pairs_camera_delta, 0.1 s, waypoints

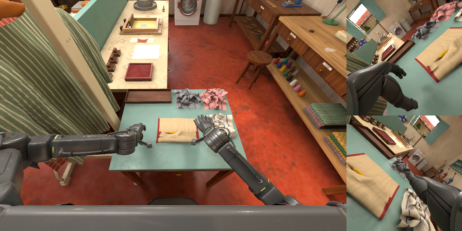R 143 86 692, 0 46 89, -1 -89 46, 25, tips 46 87 62, 22 121 81, 3 129 86, -15 121 82, -33 103 72. L -154 102 676, 0 51 86, 0 86 -51, 62, tips 13 -2 105, 20 -76 105, 6 -77 105, -8 -34 56, -18 -32 50. Base. Head 0 54. Camera 1500, 0 -58 -81

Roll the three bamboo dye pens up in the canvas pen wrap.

R: position x=+1 y=+0 z=+0 rotation rx=+0.4 ry=+0.1 rz=+0.0 grip=-1 thumb thumb_x=+1 thumb_y=+0 thumb_z=+0 index index_x=+0 index_y=+0 index_z=+0 middle middle_x=+0 middle_y=-1 middle_z=+1 ring ring_x=+0 ring_y=+0 ring_z=+0 little little_x=-1 little_y=-1 little_z=+1 | L: position x=+45 y=-9 z=+21 rotation rx=+0.2 ry=+0.1 rz=+0.0 grip=-34 thumb thumb_x=+0 thumb_y=-16 thumb_z=+0 index index_x=+0 index_y=+19 index_z=+0 middle middle_x=+0 middle_y=+19 middle_z=+0 ring ring_x=+0 ring_y=+0 ring_z=+0 little little_x=+0 little_y=-1 little_z=-1 | base forward=+0 left=+0 turn_left=+0.0 | head pan=+0.1 tilt=+0.0
